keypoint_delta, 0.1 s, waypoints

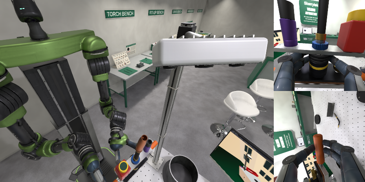R -116 578 129, 55 55 -62, -38 83 40, 17, tips 0 -18 145, 12 16 145, -12 16 145. L -4 531 209, 66 17 -73, -74 -1 -67, 39, tips 0 28 144, 12 -29 146, -12 -28 147. Base. Camera 1866, 1 59 81, 100 -1 0

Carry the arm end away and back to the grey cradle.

R500496500494513507505490495t500527488i500475487m500475487 L499493501510499509488500490t500469487i500527491m500527491 B500500500
